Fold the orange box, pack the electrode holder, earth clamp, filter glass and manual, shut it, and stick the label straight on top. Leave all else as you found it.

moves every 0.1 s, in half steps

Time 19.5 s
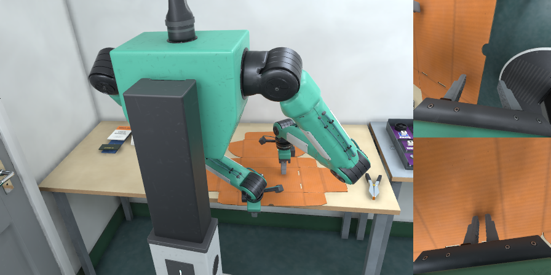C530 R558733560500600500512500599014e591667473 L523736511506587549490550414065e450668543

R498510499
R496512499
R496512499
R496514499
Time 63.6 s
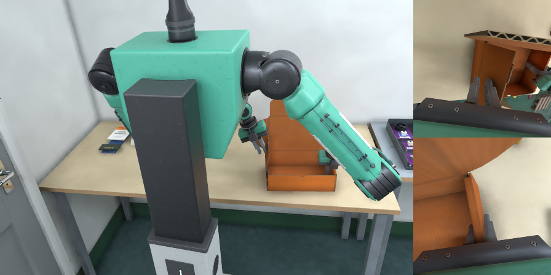C530 R605733551504595530599500486009e599659444 L537703556537593495592463488012e428675542

hold
hold
L492514506509496503540
L490528511519492506540
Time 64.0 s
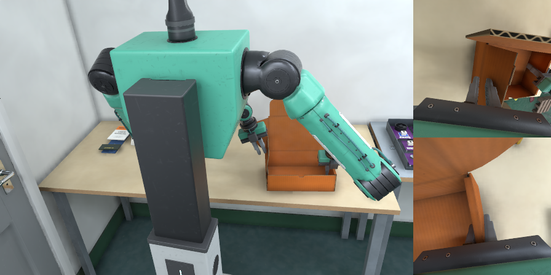C530 R605733551504595529599500486009e599659444 L537705557535594500593465488025e427675541

L504528512522492510540
L527518509521494513520
L540516505521494513500
L540520501521494512500
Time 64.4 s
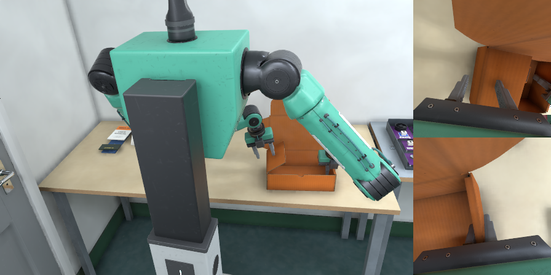C530 R605733551504596529599500485009e599659445 L542710559526595516596475487055e434674541

L530526498519496506500
L518532496516496503500e525496496
L508536496515498507500
L503534499511498512500
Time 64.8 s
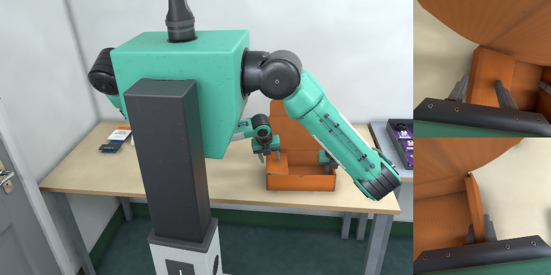C530 R605733551504596529599500486009e599659445 L546716558521594527598482487055e440673540

L501534498508498515500
L500534500505500516500
L496538501502500518500
L491538501501500515500
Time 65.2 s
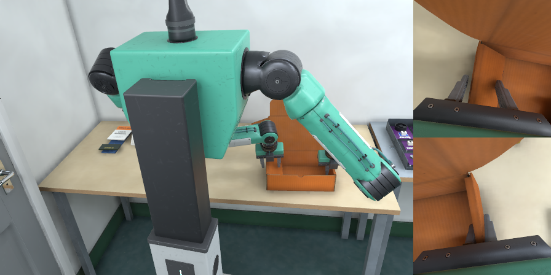C530 R605733551504596529599500486009e599659445 L546724558510595530599494487056e446672538

L485536499502500513500
L485532501502500511500
L489520501
hold
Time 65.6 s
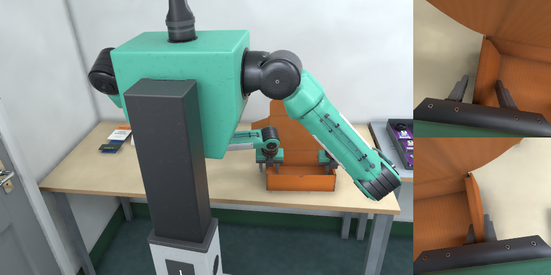C530 R605733551504596529599500486009e599659445 L544729559504595531599500487056e448671537

hold
hold
L496504499500500500460
L494508500500500500460
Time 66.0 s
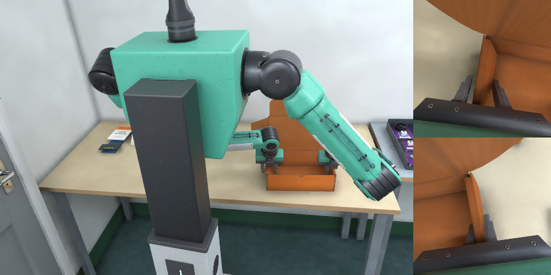C530 R605733551504595530599500486009e599659444 L544730559504595531599500487032e448672537

L492508499500500500460
L487506500
L489506501
hold
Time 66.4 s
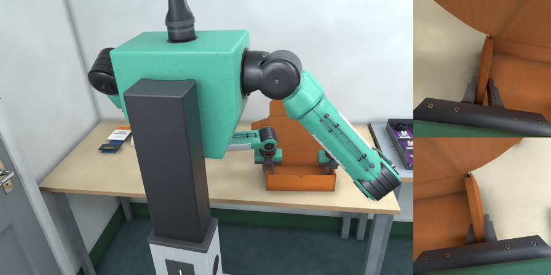C530 R605733551504596529599500486009e599659445 L543730559506595530599498487020e446672537

hold
hold
hold
hold
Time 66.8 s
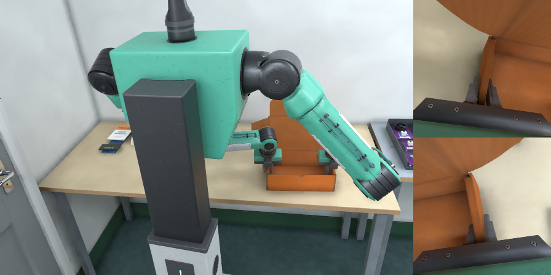C530 R605733551504596529599500486009e599659445 L542730559505595531599499488012e446672537

hold
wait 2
L501508498500502500497
L501514498
L501520498
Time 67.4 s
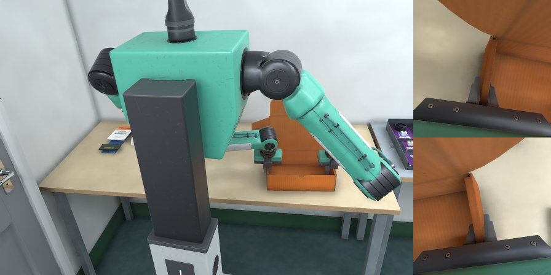C530 R605733551504596529599500486009e599659445 L542730559504595531599500487009e447672537

L501526498500500500507
L501530498
L501526498
L499528497e506498500
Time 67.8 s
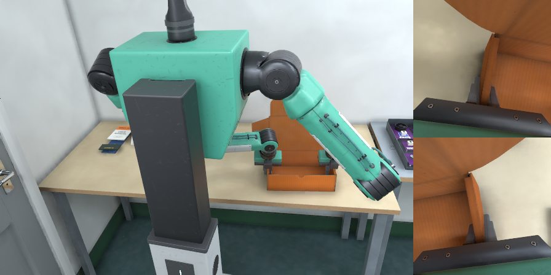C530 R605733551505596529599500486009e599659445 L542732559504595530599500487010e447672536

L500532500
L500534500
L500536500
L499538502
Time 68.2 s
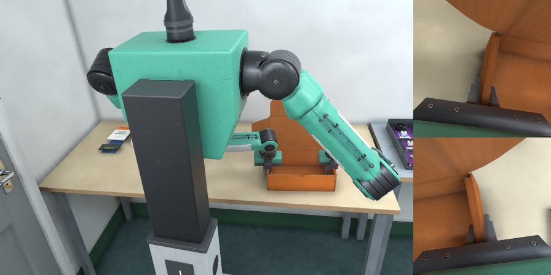C530 R605733551505596529599499486009e599659445 L542733558504596529599500487010e448671537

hold
L499538502e505498504
hold
hold
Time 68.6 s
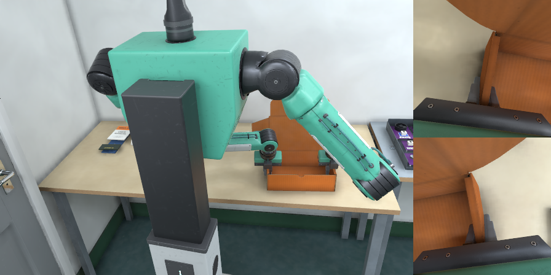C530 R605733551505596529599499486009e599659445 L543733558504596528599500487010e448671539

hold
R495498503504498499521 L499516502506500500490
L499500502
L499496502
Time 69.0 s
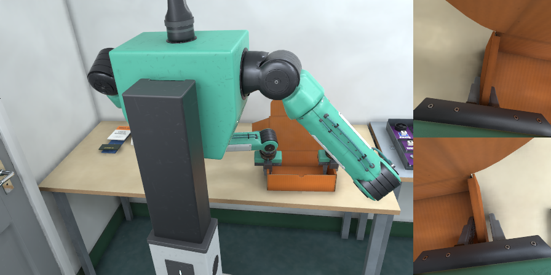C530 R605732551505595529599499486030e599659445 L542733558504596528599500487009e447671539

R496496499
R489476501 L493496508
R484448505 L488496517
R475416513 L477498530
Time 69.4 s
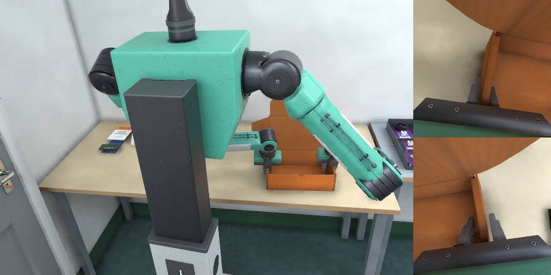C530 R604727552505595530599499487030e600658444 L542733560504595530599500487009e446671539

R475398519 L469498542
R495408526502498501500 L463500553
R526432530504498501500 L459500560e469492534
R559462533506498500500 L455500565
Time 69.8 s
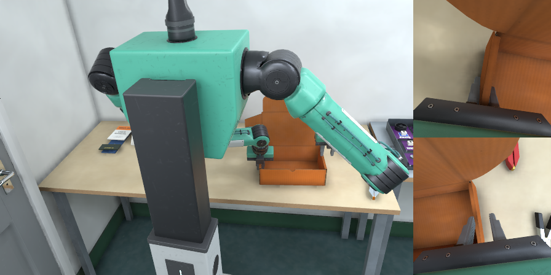C530 R603710557504595532599500487030e605654446 L535733570504595530599500487009e440671544

R577480541509498499500 L453498569
R584492562509496499500 L455500565
R584492590509496499500 L455498565
R574494618507498498500 L459498558
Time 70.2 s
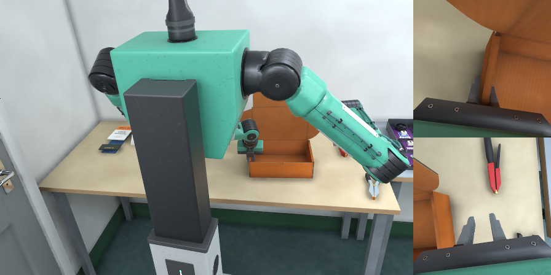C530 R621707570504593537599500490030e608652457 L526733585504595530599499487009e432669551

R561496637504500499500 L464500549
R550496639504500499500 L474500533
R543496629 L482500521
R532496598 L492498510
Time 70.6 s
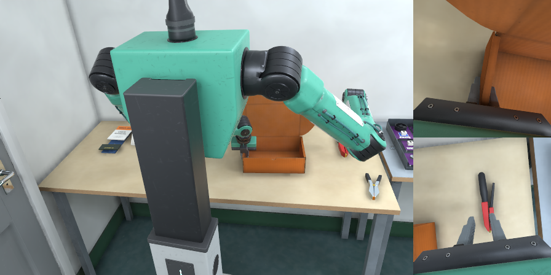C530 R633707599503592540600501490030e605652487 L521733593504595530599499487009e428668553

R523496563
R511498529
L496498499502500501500
hold
